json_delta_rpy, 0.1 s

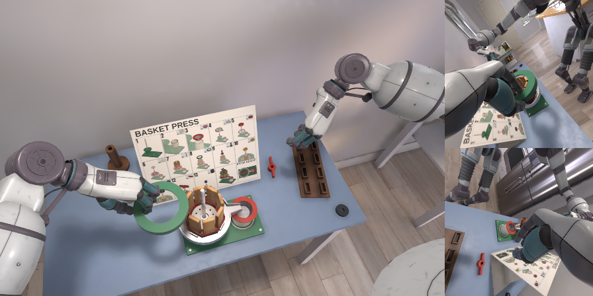R 610 -255 265, 29 27 -92, -60 80 4, 17, tips 21 39 154, 30 77 154, 6 77 155. L 590 264 326, -6 -12 -99, 30 94 -14, 20, tips 22 -39 153, 30 -76 154, 6 -81 154. Base. Camera 248 231 1018, 48 -28 -83, -48 -88 3

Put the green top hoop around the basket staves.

{"left": {"position": {"x": -2.4, "y": -16.7, "z": 8.3}, "rotation": {"roll": 0.0, "pitch": 0.0, "yaw": 1.4}, "grip": 0.04}}
